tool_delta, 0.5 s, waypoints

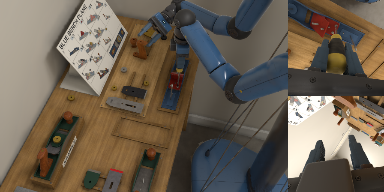R 2 1099 1144, -68 25 -69, 64 66 -39, 50. L 146 1086 997, 0 100 0, -2 0 -100, 30. Base. Camera 1269, 0 80 60, 100 0 0

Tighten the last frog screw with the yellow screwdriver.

R500500500500500500500 L499502502501500391471 B500500500
